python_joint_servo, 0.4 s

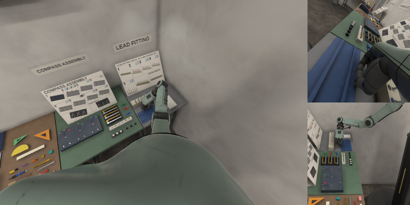R joints -9 37 46 38 -103 -114, 574 201 801, -8 7 -99, -58 80 10, 0, tips 22 48 128, 26 63 130, 8 53 80, -13 51 71. Torso joints 683. Base. Head 14 56. Camera 98 17 1651, 54 14 -83, 25 -97 0
arm.servo_j([-0.160, 0.640, 0.811, 0.666, -1.804, -1.994])
arm.gripper.move(0.000)
arm.move_thumb(0.022, 0.048, 0.128)
arm.move_index(0.026, 0.063, 0.130)
arm.move_middle(0.008, 0.053, 0.080)
arm.move_ring(-0.013, 0.051, 0.071)
torso.move(0.683)
base.move(0.000, 0.000, 0.000)
head.move(0.250, 0.980)

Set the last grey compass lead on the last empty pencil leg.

arm.servo_j([-0.160, 0.632, 0.833, 0.669, -1.815, -1.985])
arm.move_thumb(0.022, 0.051, 0.127)
arm.move_index(0.026, 0.060, 0.129)
arm.move_ring(-0.013, 0.050, 0.070)
